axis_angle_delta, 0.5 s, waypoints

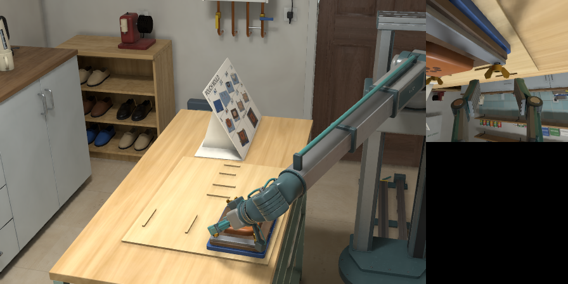R 860 -547 91, -38 -67 -64, 87 -50 0, 50. Base. Camera 2163 -218 996, -87 -23 -43, -25 97 -2

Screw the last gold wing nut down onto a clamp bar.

position: -2.2 -3.4 0.3; rotation: 0.87 -0.50 0.00 46.8; gripper: 0.0
